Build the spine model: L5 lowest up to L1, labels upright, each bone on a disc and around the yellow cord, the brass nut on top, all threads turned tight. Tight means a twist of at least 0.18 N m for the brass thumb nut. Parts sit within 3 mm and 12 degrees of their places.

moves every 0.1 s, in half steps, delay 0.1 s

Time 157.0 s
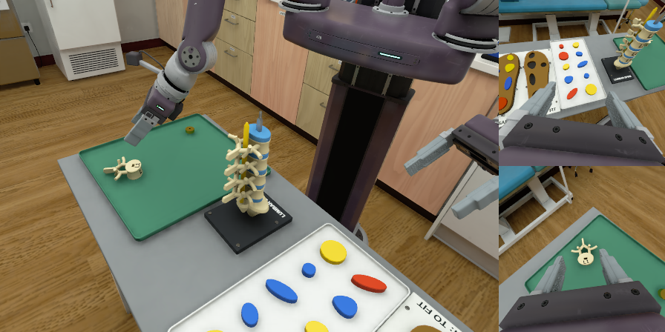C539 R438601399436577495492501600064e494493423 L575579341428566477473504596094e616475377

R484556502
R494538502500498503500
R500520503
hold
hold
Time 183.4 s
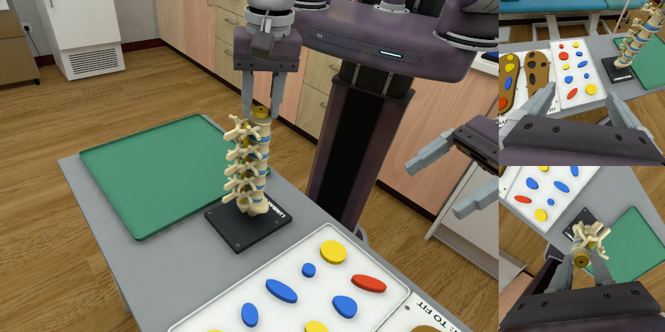C539 R507564367500600500403500476036e521460417 L575579341428566477473504596094e616475377

R500498503500388500500
R500498503499388498500
R500498503499388498500
R500498503500388500500
R500498503500388500500
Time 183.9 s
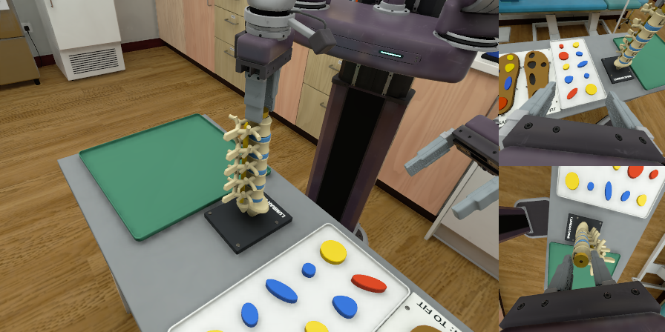C539 R507564367500600499471499404036e521460417 L575579341428566477473504596094e616475377

R500498503500388500500
R500498503500386500500
R500500503500386500500
R500500503500388500500
R500498503500388500500
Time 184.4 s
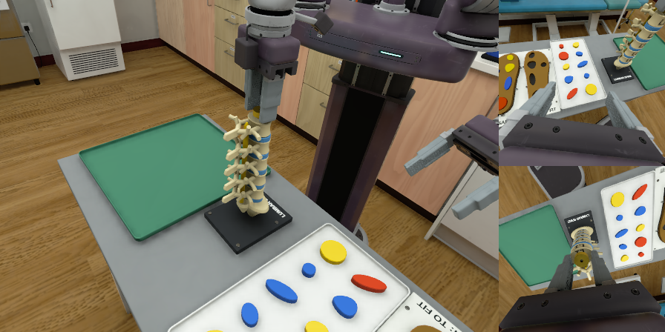C539 R507564367499600499568500427036e521460417 L575579341428566477473504596094e616475377

R500496503500388500500
R500498503500388500500
R500498503500388500500
R500498503500386500500
R500498503500386500500
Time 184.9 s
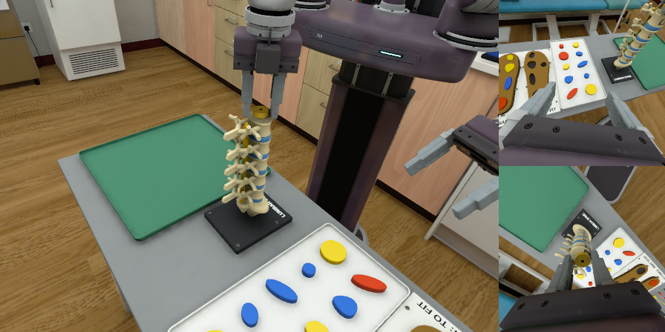C539 R507564367500600499598501522036e521460418 L575579341428566477473504596094e616475377

R500500503500388500500
R500498503500388500500
R500498503500388500500
R500498503500388500500
R500498503500388500500
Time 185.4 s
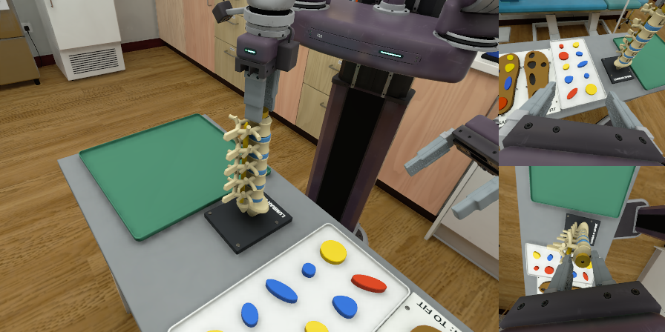C539 R507564367500600499540501592036e521460417 L575579341428566477473504596094e616475377

R500498503500386500500
R501498504500386500500
R501500504499388498500
R500500503499388498500
R500498503500406500500
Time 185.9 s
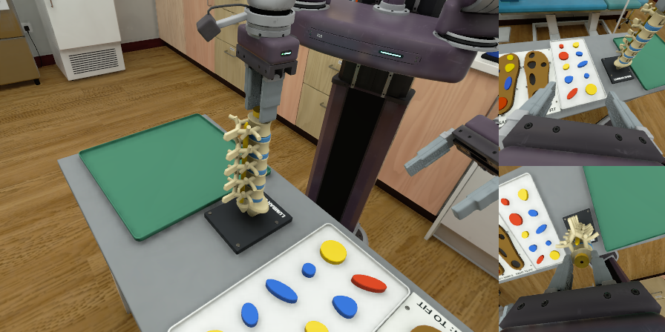C539 R507564367501600499433501574036e521461417 L575579341428566477473504596094e616475377

R500498503500448500500
hold
hold
R500498503498500501486
hold
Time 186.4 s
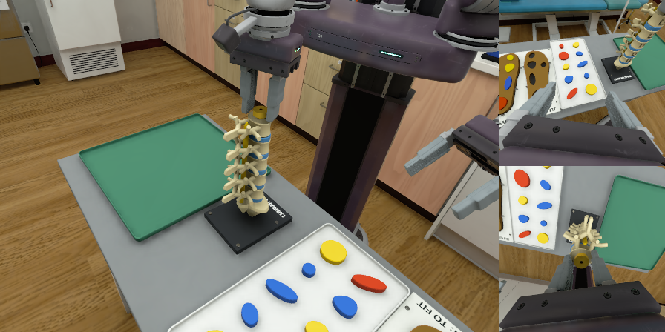C539 R507564367500600500412501548036e521461417 L575579341428566477473504596094e616475377

hold
hold
hold
hold
R498498504500504500500
